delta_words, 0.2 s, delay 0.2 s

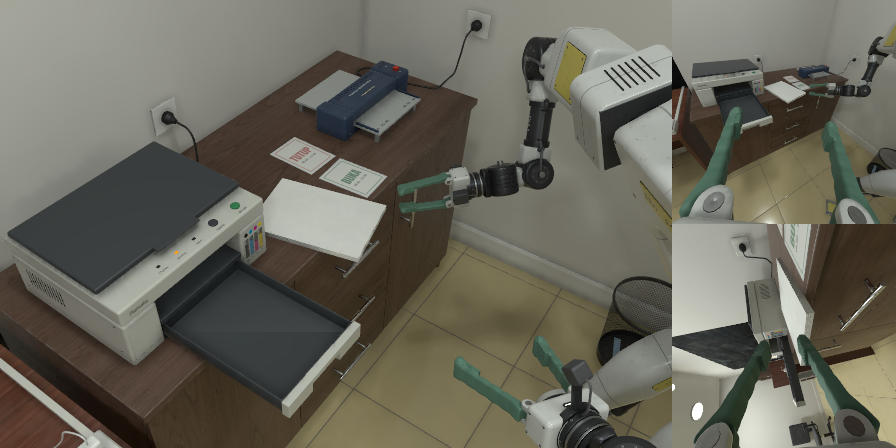R 184 1050 1258, -98 16 -13, 15 99 2, 43. L 250 784 578, -38 28 88, 92 11 37, 124. Camera 1115, 1 67 74, 100 -1 0

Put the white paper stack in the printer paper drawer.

R left 1 down 14 tipleft 4 L right 0
